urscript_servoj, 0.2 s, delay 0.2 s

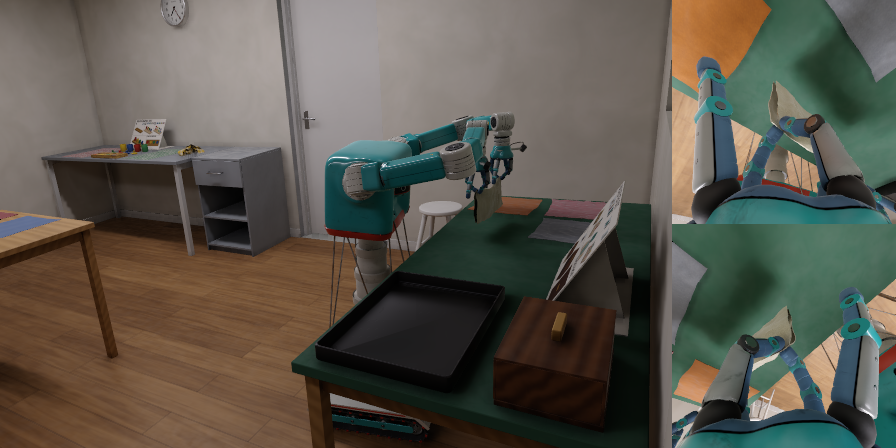R joints 102 29 -64 94 -79 99 108, 405 -4 174, 0 0 -100, -94 33 0, 0, tips 0 -8 121, 76 0 122, 0 3 117, -75 0 122. L joints 95 57 -66 97 -78 99 44, 480 197 176, -1 -1 -100, 95 -31 0, 0, tips 0 2 120, 83 0 119, 0 -10 120, -78 0 121. Torso joints 320. Base. Camera 528 -1829 635, -33 90 -29, 94 32 -8
servoj([1.7828, 0.4974, -1.1234, 1.6429, -1.3860, 1.7306, 1.8777]) # right
rq_move(255) # right
set_thumb([0.000, -0.008, 0.121]) # right
set_index([0.076, 0.000, 0.122]) # right
set_middle([0.000, 0.003, 0.117]) # right
set_ring([-0.075, 0.000, 0.122]) # right
servoj([1.6583, 0.9868, -1.1523, 1.6875, -1.3544, 1.7253, 0.7727]) # left
rq_move(255) # left
set_thumb([0.000, 0.002, 0.120]) # left
set_index([0.083, 0.000, 0.119]) # left
set_middle([0.000, -0.010, 0.120]) # left
set_ring([-0.078, 0.000, 0.121]) # left
set_torso([0.320])
set_base([0.000, 0.000, 0.0000])

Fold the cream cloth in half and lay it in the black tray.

servoj([1.7824, 0.5009, -1.1225, 1.6469, -1.3851, 1.7313, 1.8785]) # right
set_thumb([0.000, 0.019, 0.098]) # right
set_index([0.075, 0.000, 0.122]) # right
set_middle([0.000, -0.027, 0.087]) # right
set_ring([-0.076, 0.000, 0.121]) # right
servoj([1.6594, 0.9878, -1.1517, 1.6899, -1.3535, 1.7258, 0.7748]) # left
set_thumb([0.000, -0.022, 0.098]) # left
set_index([0.085, 0.000, 0.117]) # left
set_middle([0.000, 0.023, 0.089]) # left
set_base([-0.004, 0.008, -0.1498])
